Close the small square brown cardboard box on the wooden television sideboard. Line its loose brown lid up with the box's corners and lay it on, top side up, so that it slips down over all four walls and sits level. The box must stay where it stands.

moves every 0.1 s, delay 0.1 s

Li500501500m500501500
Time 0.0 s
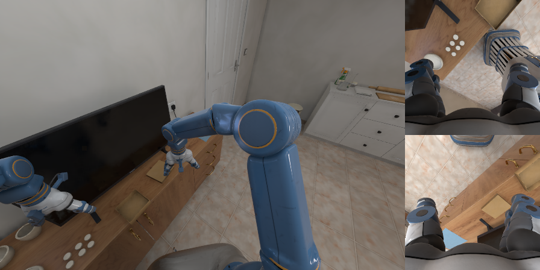C541 R480630342500600500401500483115t500428616i515570617m485570617e533540299 L391623291500600500599500516115t500572616i515429617m485429617e425528235

R498503501501504501500t500505500i500494500m500494500 L502503503500501500500t500495500i500506500m500506500
R496507504502510503500t500511500i500488500m500488500 L504507508500502500500t500488500i500512500m500512500
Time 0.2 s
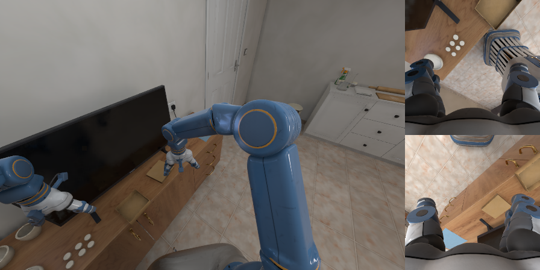C541 R479631342500600500401500484115t500429616i515570618m485570618e533540299 L391623291500600500599500516115t500572616i515430617m485430617e425528235

R493512507503517506500t500511500i500489500m500489500 L507512514501503500500t500488500i500511500m500511500
R491517509504523508500t500510499i500490499m500490499 L510517519501504500500t500490499i500511499m500511499
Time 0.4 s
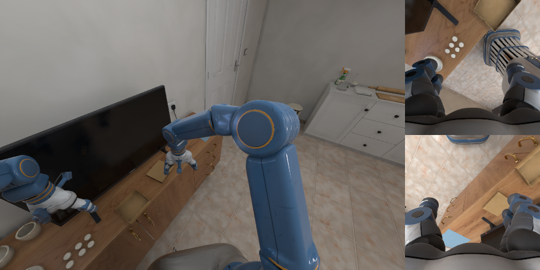C541 R478633343497600502400497494104t500435617i515562618m485562618e533541300 L392625294500600500599500514104t500564617i515438618m485438618e425528237

R489519510504525510500t500510499i500490499m500490499 L512519521501504500500t500490499i500511499m500511499
R488519511503526511500t500511500i500489500m500489500 L512519522501504500500t500489500i500510500m500510500
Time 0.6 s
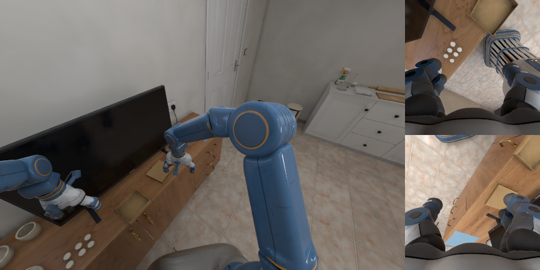C541 R476637345491599506401490513092t500441616i515556618m485556618e532541300 L395629298500600501599500511092t500558616i515444618m485444618e424529241

R488519512502526511500t500511500i500488500m500488500 L512518521501505500500t500496500i500503500m500503500
R487519513502526511500t500512500i500488500m500488500 L513518521501505500500t500488500i500510500m500510500
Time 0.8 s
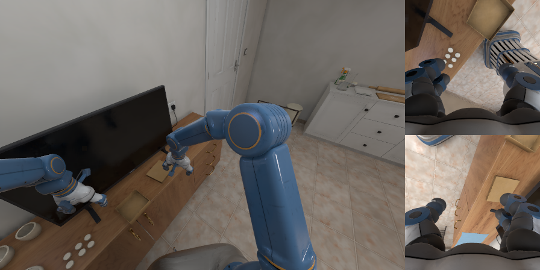C541 R473641348484598511407482532080t500448616i515550618m485550618e530542301 L397633303500600501600500508080t500552616i515450617m485450617e423530247

R486518513501525512500t500511500i500488500m500488500 L513518522501504500500t500497500i500503500m500503500
R486518514500525513500t500512500i500488500m500488500 L513518522502504500500t500491500i500508500m500508500
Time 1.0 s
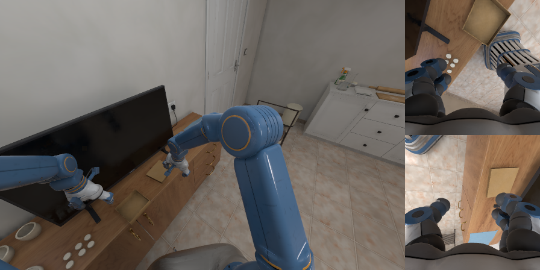C541 R470646351478596516417473550067t500454616i515544618m485544618e527544302 L400638308500600502600500504073t500548616i515453617m485453617e423532252

R487518515499525514500t500512500i500489500m500489500 L513518521502505500500t500501500i500499500m500499500
R487517515499524514500t500504499i500497499m500497499 L514518520501505500500
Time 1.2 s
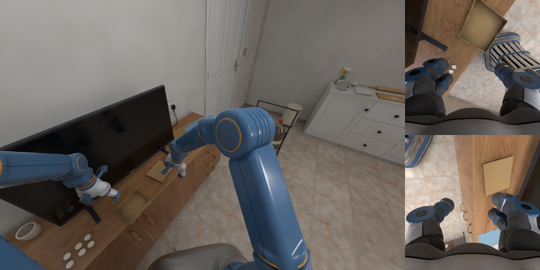C541 R467650354472594520432466565054t500461616i515537618m485537618e524546303 L403642313500600503600500501067t500545616i515455617m485455617e423533258

R487516516498524514500t500511496i500490497m500490497 L514518520501505500500
R487515517497523515500t500502500i500498500m500498500 L514518521501505500500
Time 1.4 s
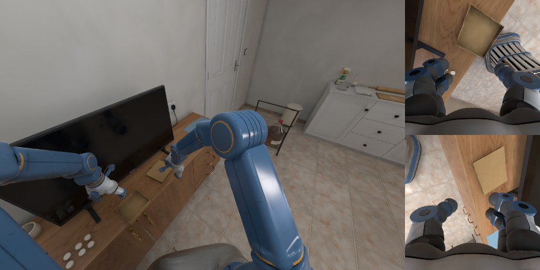C541 R464654358466591525449460577047t500465616i515534617m485534617e522549305 L406646318500600503600500497070t500547616i515454617m485454617e423536263

R487515518496523516500t500509498i500493499m500493499 L515517521501504500500
R488515518495522516500t500499501i500500501m500500501 L516517521501504500500
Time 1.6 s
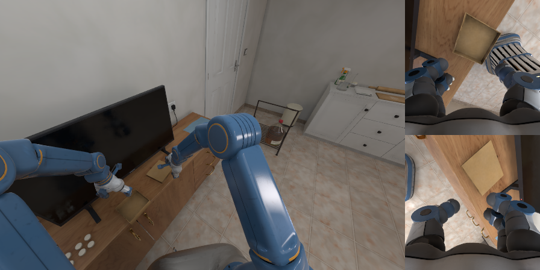C541 R461657362461587529469458585040t500468615i515531617m485531617e521553308 L409650323501600504600500493072t500548616i515453617m485453617e423538269

R489514518494522517500t500505499i500496499m500496499 L515517520502505500500
R489513520494521517500t500497501i500502501m500502501 L516517520502505500500
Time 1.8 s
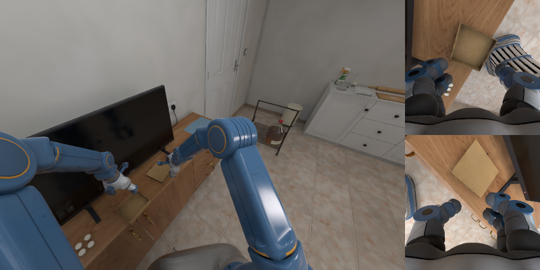C541 R458661366455583532490459591036t500470615i515529617m485529617e521557312 L413654327501600505599500490072t500548616i515453617m485453617e424541274

R489513521494520518500 L516516520501504500500
R490512521493520518500i500502501m500502501 L516517520501504500500
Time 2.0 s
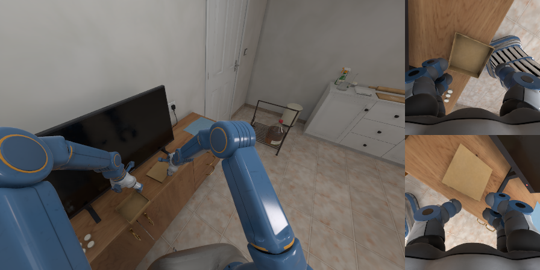C541 R456664371450579536510464593036t500470615i515529617m485529617e523563316 L416658332501600506599500486072t500548616i515453617m485453617e425544279

R491511521492520519500 L516517521501505500500
R490511520492519519500 L515517520501505500500
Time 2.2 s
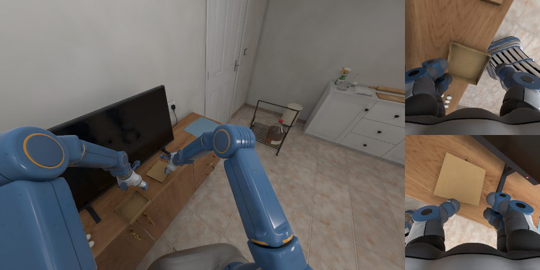C541 R453667375445574540529472592039t500468615i515530617m485530617e526569320 L420662337501600506599500483072t500548616i515453617m485453617e427547284

R491511521491518519500 L514518520501505500500
R490511520490517520500 L513518521501505500500
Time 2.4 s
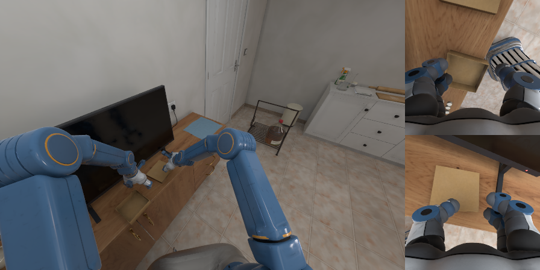C541 R451669380441568543546484588040t500468616i515530617m485530617e529577324 L423666341501600507598500479072t500548616i515453617m485453617e428550288

R490511520490516521500 L511519522502504500500
R490510520490515521500 L508520522502504500500
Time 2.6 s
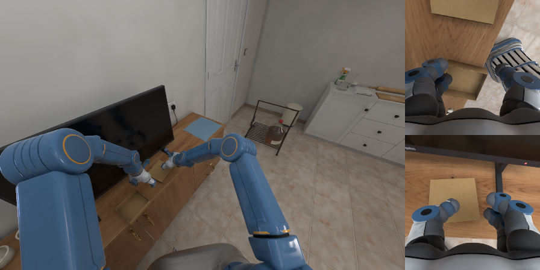C541 R449672385437562546558499581040t500468616i515530617m485530617e533586328 L426670346502600507597500475072t500548616i515453617m485453617e429555293

R489510520492512517500 L503520522501504500500
R486512517495507510500 L498521522
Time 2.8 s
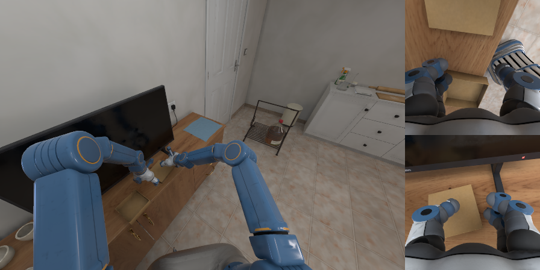C541 R447674389433556549566515573040t500468616i515530617m485530617e537597330 L427675351502600508596500472072t500548616i515453617m485453617e430559297

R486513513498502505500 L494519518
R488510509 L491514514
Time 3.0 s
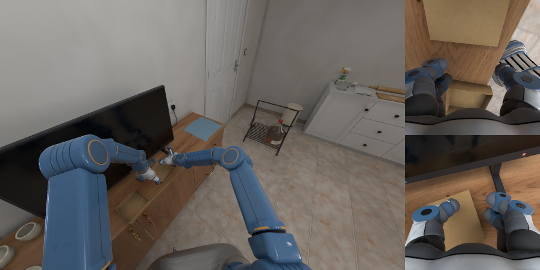C541 R443677393432554550568521570040t500468616i515530617m485530617e536605330 L427680356502600508596500471072t500548616i515453617m485453617e430565301

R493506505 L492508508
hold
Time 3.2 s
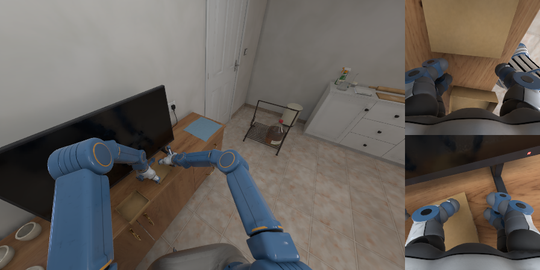C541 R441679395431553550568522570040t500468616i515530617m485530617e533610330 L424683359502600508596500471072t500548616i515453617m485453617e429570303

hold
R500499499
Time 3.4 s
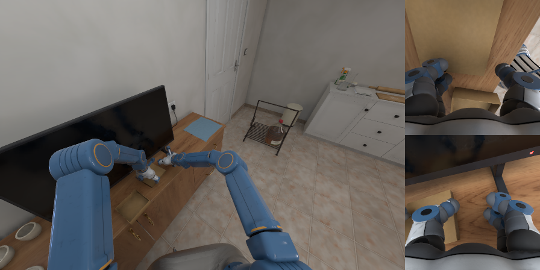C541 R441680395431553550568522570040t500468616i515530617m485530617e532611329 L424683359502600508596500471072t500548616i515453617m485453617e429571303

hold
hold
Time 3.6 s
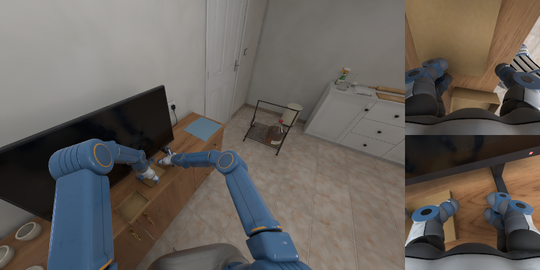C541 R441680395431553550568522570040t500468616i515530617m485530617e532611329 L424683359502600509596501471072t500548616i515453617m485453617e429571303

hold
R492499494500501500500 L491500495500501500500
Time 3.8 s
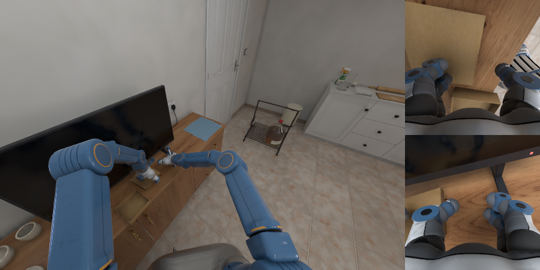C541 R441680395431553550568522570040t500468616i515530617m485530617e532611329 L424683359502600509596501471072t500548616i515453617m485453617e429571303

R483500489 L482500490
R478500486500502500500 L476500486500502500500
